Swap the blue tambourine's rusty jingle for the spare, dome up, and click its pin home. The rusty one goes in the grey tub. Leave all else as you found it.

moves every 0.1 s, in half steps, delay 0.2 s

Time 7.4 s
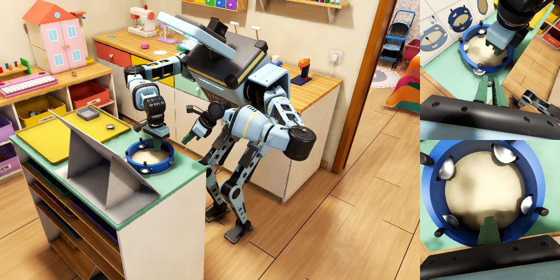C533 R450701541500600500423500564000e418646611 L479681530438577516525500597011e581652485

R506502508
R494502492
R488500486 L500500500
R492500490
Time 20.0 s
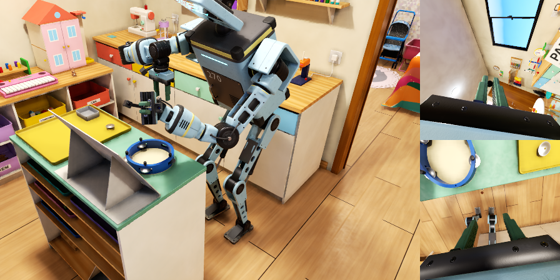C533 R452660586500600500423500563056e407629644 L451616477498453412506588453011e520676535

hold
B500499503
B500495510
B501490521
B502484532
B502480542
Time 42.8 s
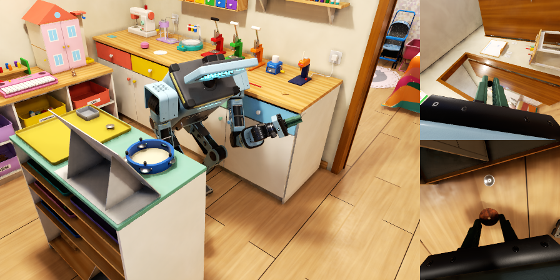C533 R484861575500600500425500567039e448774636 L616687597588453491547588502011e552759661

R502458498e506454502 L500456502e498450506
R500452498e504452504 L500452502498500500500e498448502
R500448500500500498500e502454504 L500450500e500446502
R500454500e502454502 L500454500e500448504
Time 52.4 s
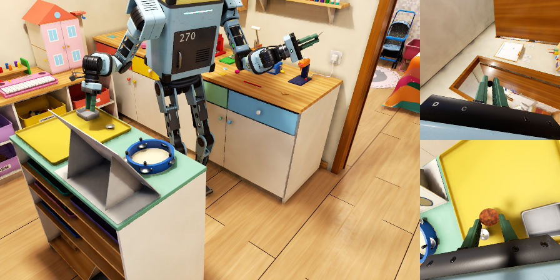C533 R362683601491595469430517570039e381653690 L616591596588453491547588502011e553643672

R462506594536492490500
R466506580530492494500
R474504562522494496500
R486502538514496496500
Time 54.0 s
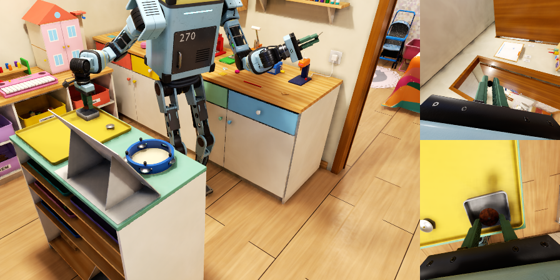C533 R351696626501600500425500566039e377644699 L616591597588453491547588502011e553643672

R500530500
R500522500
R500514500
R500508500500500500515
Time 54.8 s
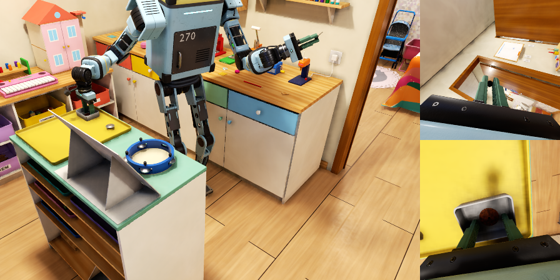C533 R351704626500600500425500566047e379646699 L616591596588453491547588502011e553643672

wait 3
R500490500
R500476500
R500458500
R502446496
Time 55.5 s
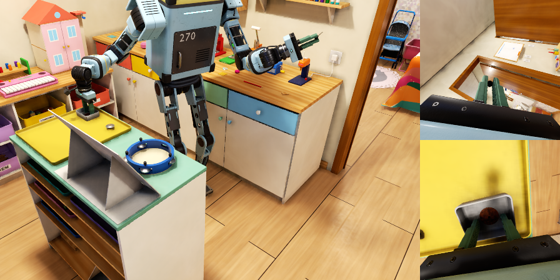C533 R351702626500600500425500566047e378646699 L616591596588453491547588502011e553643672

R508446478494502502500
R516454458486504504500
R528468434476506506500
R536478414470508506500
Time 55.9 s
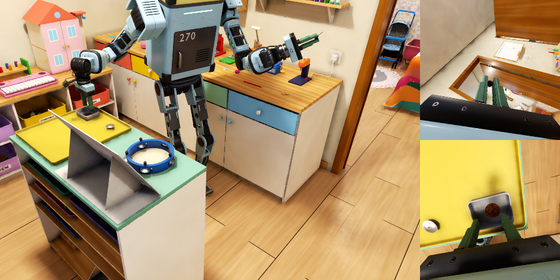C533 R353691622499600495426503567047e376644698 L616591597588453491547588502011e553643672

R540482404466508508500
R542482398464510508500
R542482398464510508500
R542480400464510508500
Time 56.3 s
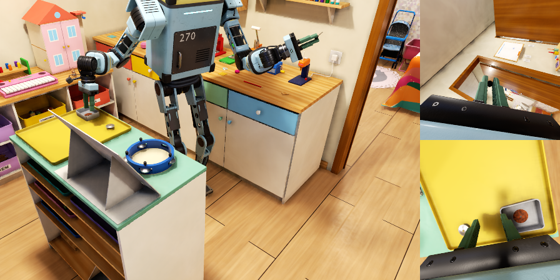C533 R361686602492595471430516570047e381653691 L616591596588453491547588502011e553643672

R542480402464510508500
R544480404466508508500
R550480408470508508500
R560480418476506508500
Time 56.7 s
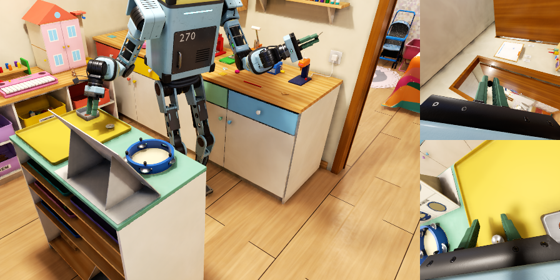C533 R371682580484584448434530569047e390662681 L616591597588453491547588502011e553643672

R572480430482504506500
R582480438488502504500
R586482442492502502500
R588482444494502502500
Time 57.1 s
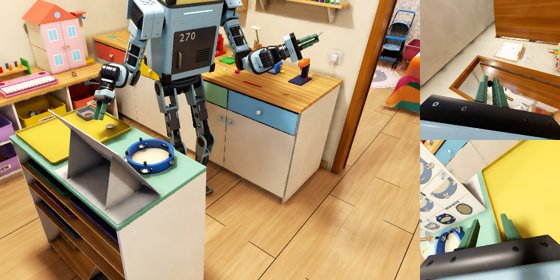C533 R386677564478575437435537566047e400669669 L616591596588453491547588502011e553643672

R588482446494500502500
R590480444494500502500
R590482444494502502500
R590484446494500502500e550502442
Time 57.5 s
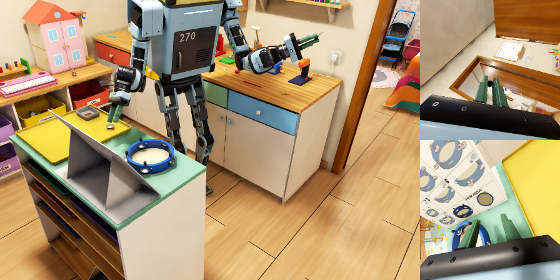C533 R405673552477571434435539565047e411673655 L616591596588453491547588502011e553643672

R592486454498496500500e546498446
R596490464502494498500e550494450
R604498478508490494500e552492458
R608504491514484490500
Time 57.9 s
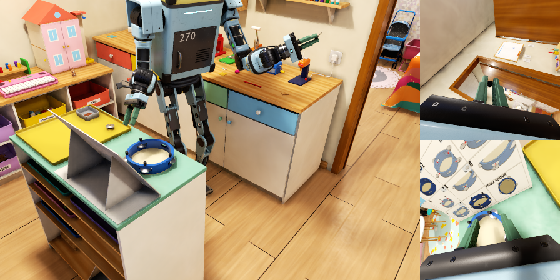C533 R426670542477570433434540564047e423673643 L616591596588453491547588502011e553643672

R610506497518480488500
R610506499520480488500
R612506499520480486500
R614508501518480486500
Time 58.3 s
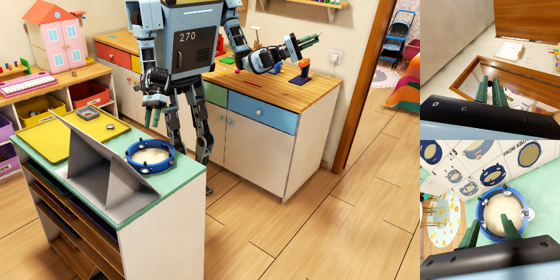C533 R450672541491580440429537560047e435670635 L616591597588453491547588502011e553643672

R612506503518480488500
R610506503520480488500
R602512504520482488500
R592524512520482490500
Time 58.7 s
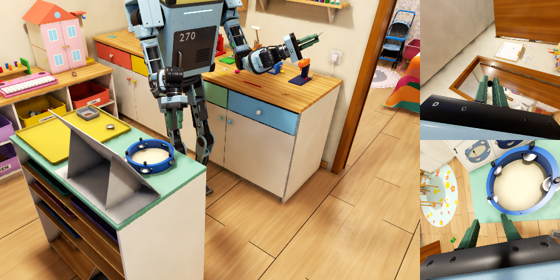C533 R474673541507588452424536554047e448665629 L616591597588453491547588502011e553643672

R568546526520484494500e522492500
R548568540522488498500e508502512
R532584550524490502500
R522590554524490502500
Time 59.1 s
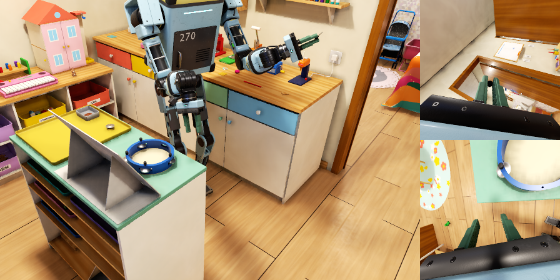C533 R490683546516594469420530551047e454663629 L617591596588453491547588502011e553643672

R520592556524490502500
R518592556524492504500
R516592552522492504500
R512592550520494504479
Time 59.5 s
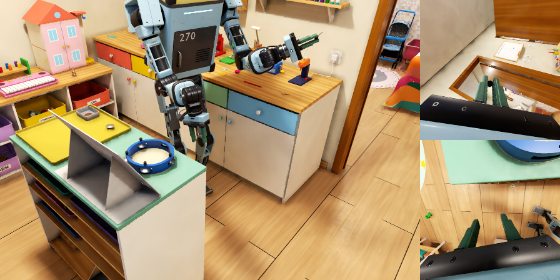C533 R495703558515598487415519550047e454665634 L616591597588453491547588502011e553643672

R502594544516500504500
R490596536510506506500
R480598530504510508500
R476598526502514508500
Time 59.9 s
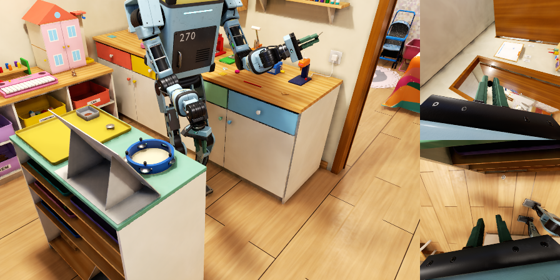C533 R495724568511599500415509551026e454666637 L617591596588453491547588502011e553643672

R474600524502514508500
R472598522500514508500
R474596522500514506500
R476586522500512506500
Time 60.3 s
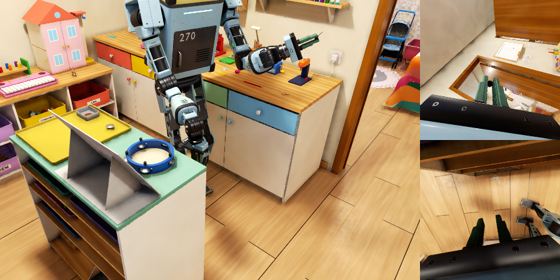C533 R489746573504600500420503560026e452666637 L616591596588453491547588502011e553643672

R482564516498510506500
R488542510498506504500
R494520504
R498504502500502500500
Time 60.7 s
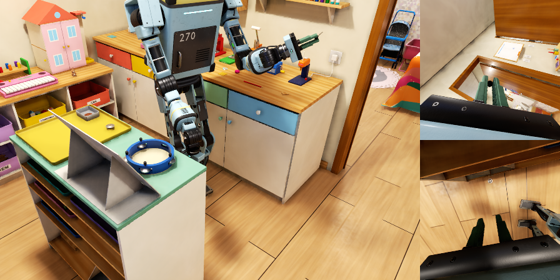C533 R485761577500600500425500566026e452665633 L616591596588453491547588502011e553643672

hold
hold
R500502500
R500506502e498504498 L502508498
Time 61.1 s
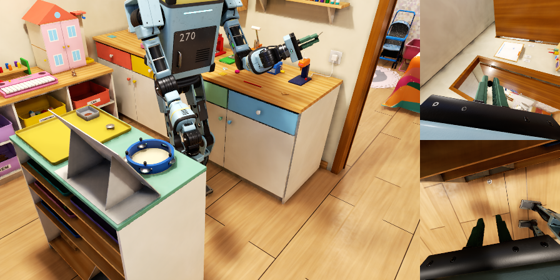C533 R485762577500600500425500566026e452665633 L616591597588453491547588502011e553643672

R496514504502500500500e498514502 L502518498e504516500
R494522506e500526506 L502526498502500500500e506530498
R496528504502500502500e502536510 L500530498e506540496
R500530502e502544510 L500532498500500500500e504548494
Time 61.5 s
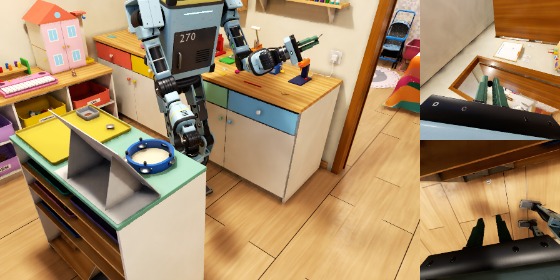C533 R484764578500600501425499566026e452666633 L617594596588454491547588503011e553644672

R500536502e500552514 L500536500e504556492
R502540500e502556512 L498538500500500500500e506560492
R502546498e504556508 L498544500e504562494
R502548496e504554504 L500548500e504560496
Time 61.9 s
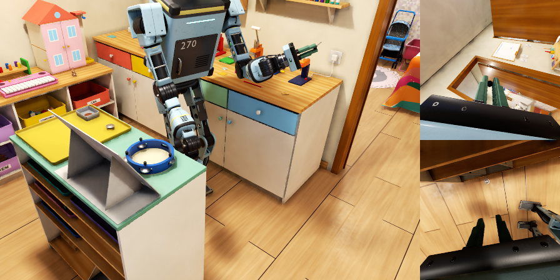C533 R484774579499600502425498566026e452679636 L617604596589455490546589504011e554658671

R500548498e502552502 L500546500e504558496
R500540498e502550506 L500538502e502554494
R502534498e502548508 L498532502e502550494
R502536498e502548506 L498536500e502550494
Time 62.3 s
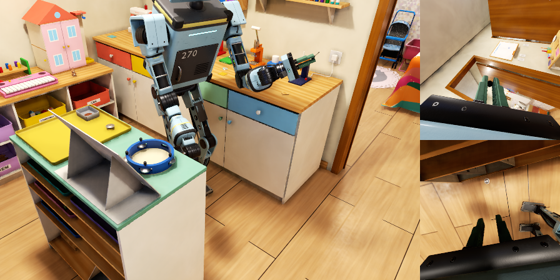C533 R484784579499600501425498566026e452690637 L617614596588454490546589504011e555671670

R502540498e502548506 L500538500e502550494
R502540498e502546506 L500538500e500548494
R500540498e502544504 L500538500e500548496
R500540498e502544502 L500538502e502546498
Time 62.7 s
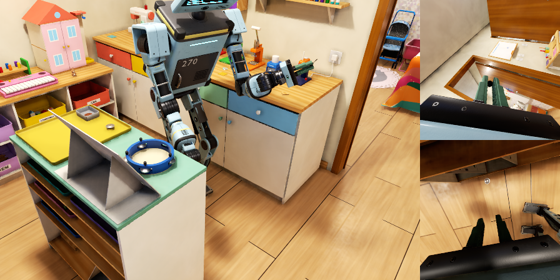C533 R484792578499600501425499566026e453701638 L617622596588454490546589504011e555682669

R502538498e500542504 L500538502e502544498
R502540498e502542502 L500540500e500544498
R500540498e502542502 L500538500498500498500e500544498
R500542498e500542502 L500540500e500544498
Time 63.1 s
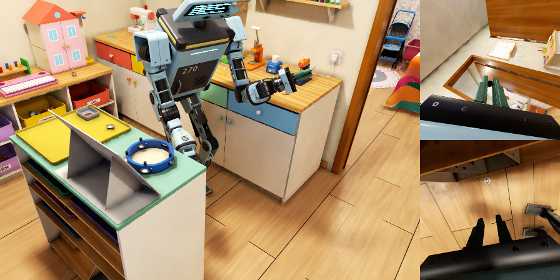C533 R484801578499600501425498566026e453710638 L617631596588454490546589504011e555692668

R502540500e500542504 L500540500500500500500e500544498
R502542498498500498500e502540502 L500542500e500544500
R502540498e502538500 L500542500e500542500
R500540500500500500500e502538500 L500540500e500542500
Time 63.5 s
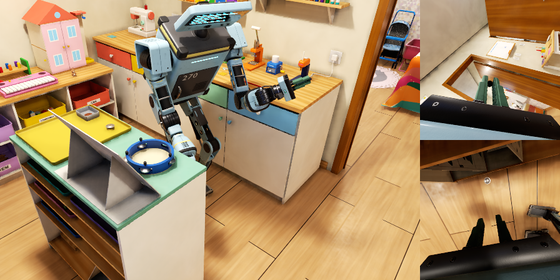C533 R484810578500600501425499566026e454720639 L617640596588454491547588503011e555702668

R500538500e502540500 L500538500e500542498
R500540500e502540502 L500538500e500542498
R500542500e502540500 L500540500e502542498
R500542500e502540500 L500542500e500544498
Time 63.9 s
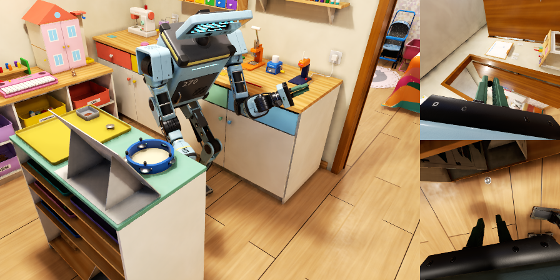C533 R484819578500600501425499566026e454728639 L617649596588454491547588503011e555711668

R500540500e502540502 L500540500e500544498
R502540500e502540500 L500542500e500544498
R500540500e502540500 L500542498e500544498
R500542498e502542500 L500542498e500544498
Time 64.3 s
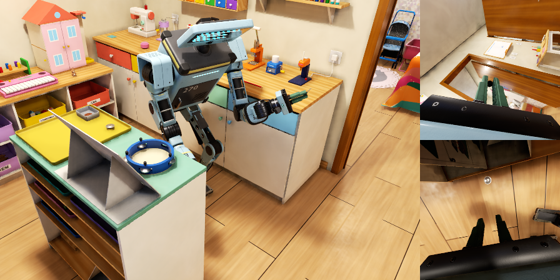C533 R484828578500600501425499566026e455737639 L617658596588454491547588503011e555721667

R500540500e502542502 L500538500e502544496
R500538500e502542504 L500538500e500546496
R500540500e502544504 L500540500e500548496
R500544500e502544502 L500544500e500550496
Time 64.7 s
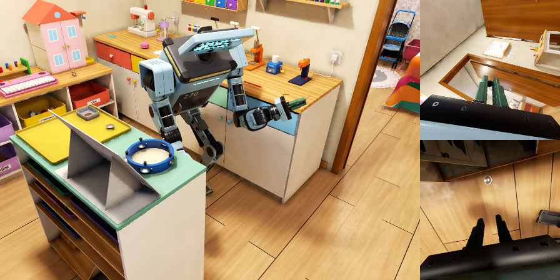C533 R484837577500600501425499566026e455746639 L617667596588454490547588503011e555731667

R500542500e502544504 L500542500e500548496
R500540498e504544504 L500540500e500548494
R500540498e504546504 L500538500e500548494
R500542500e502546504 L500540500e500550494
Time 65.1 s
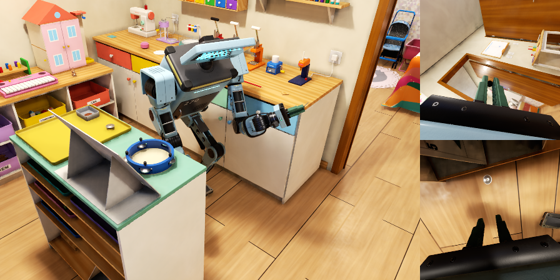C533 R485846577500600501425499566026e456756640 L617675596588454491547588503011e555741666

R502538500e502546506 L500538500e500548494
R502540500e504546506 L500540500e500550494
R500538498e504546506 L500538500e500550492
R500534498e504546508 L498534500498500498500e500550490
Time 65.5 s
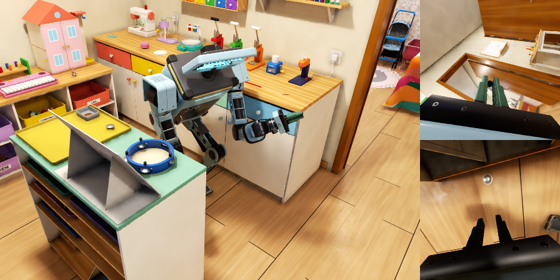C533 R485855577500600501425499566026e456766640 L617684596588454491546589503011e555752664

R502528498e504544512 L498524502e500546488
R500522500e504532508 L500518502e498534490
R500514500e504518506 L500514502e498520496
R500508498498500498500e502508502 Le498510500
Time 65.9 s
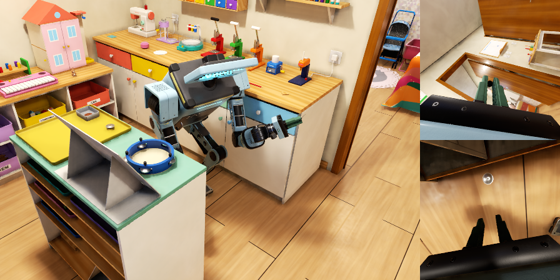C533 R485861577500600501425499566026e458775642 L617690596588453491547588502011e555762662

L498504500
R500502500500500500500
hold
hold
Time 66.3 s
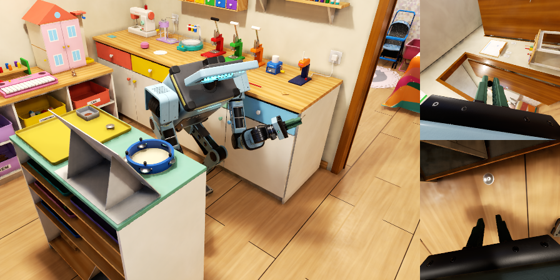C533 R485862577500600500425500566026e458776643 L616691597588453491547588502011e554763661

hold
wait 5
R494504496498500502500
R488506490494500506500e484504494
R478510482488500510500e472506490 L500502500
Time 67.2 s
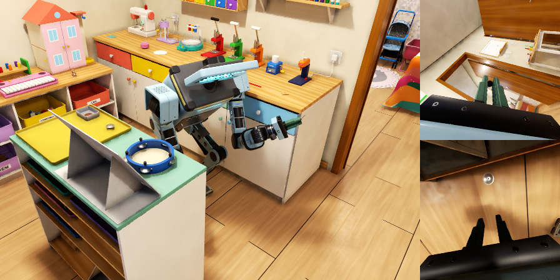C533 R485862576500600499425500566026e458776642 L616691597588453491547588502011e554763661

R466514474486500514500e476506490
R464514470484500514500e486504490
R462514466482500516500
R460514468482500516500
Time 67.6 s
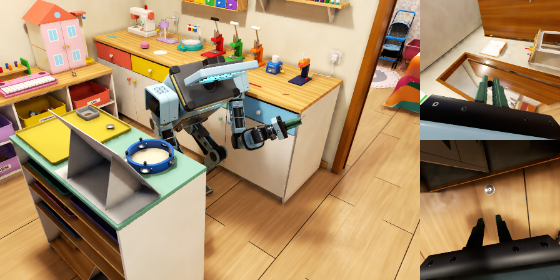C533 R479864572492599491425500566026e454777641 L616691597588453491547588502011e554763662

R462514468480500516500
R464514470482500516500
R466512472484500514500
R474510478488500510500
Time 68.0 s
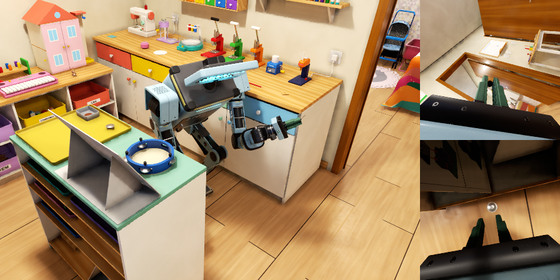C533 R470868564479595476425500566026e451778637 L616691597588453491547588502011e554763662

R484506488492500508500
R494502494
hold
hold
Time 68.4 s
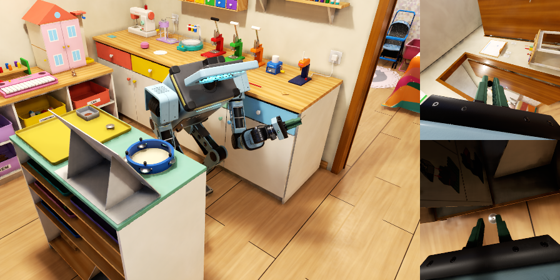C533 R466869561473591470425500566026e451778636 L616691597588453491547588502011e554763662

hold
R498506500 L502506500
R498518502e498516500 L502518498e496518498
R498532502e498536502 L502536496e494538492
R500546502e500546502 L500548496e494550494
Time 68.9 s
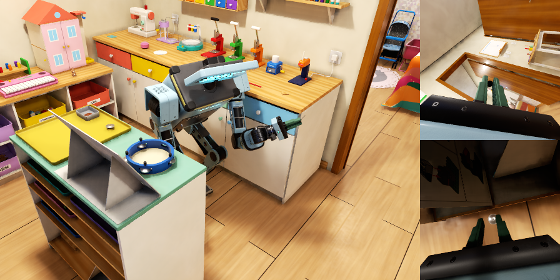C533 R466871561473591470425500566026e451779635 L617693597588453491547588502011e554765662

R500552500e504544494 L500552500500500500500e496552498
R500546498e500542494 L500544502e496546498
R500538498e490540492 L500538500e496542496
R502534498e486538492 L500532500e496538494
